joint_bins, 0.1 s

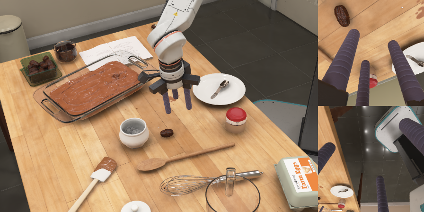R joints 124 21 77 113 91 94 -123, 433 41 252, 0 0 -100, 0 -100 0, 116. L joints 146 43 -54 80 28 -67 -25, 329 772 85, -5 -14 -99, 46 -88 10, 56. Torso joints 787. Camera -8 1716 892, 30 -72 -63, -94 -35 -5

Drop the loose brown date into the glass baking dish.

128 128 128 128 128 128 128 255 126 131 130 123 125 136 122 124 128
